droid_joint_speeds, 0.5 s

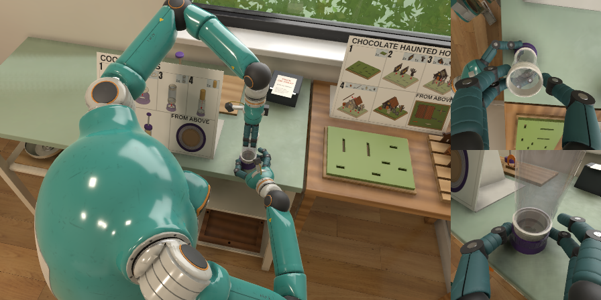R joints 49 33 -56 104 -101 27 -132, 402 128 26, 12 94 -33, 98 -7 16, 57, tips 0 -28 147, 12 54 146, -12 40 147. L joints 111 63 -89 116 -77 77 129, 411 136 136, 1 -1 -100, 57 82 -1, 41, tips 0 29 145, 12 -29 146, -12 -29 146. Torso joints 467. Base. Camera 6 -465 954, 29 55 -78, 90 -44 3

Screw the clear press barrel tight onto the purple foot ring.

[-0.01, 0.00, -0.01, -0.01, 0.01, 0.00, -0.01, 0.66, 0.000, 0.000, 0.000, 0.000, 0.000, 0.000, 0.000, 0.000, 0.000, -0.13, -0.01, 0.15, -0.01, -0.05, 0.09, -1.98, 0.79, 0.000, 0.000, 0.000, 0.000, 0.000, 0.000, 0.000, 0.000, 0.000, 0.002, 0.000, 0.000, 0.000]
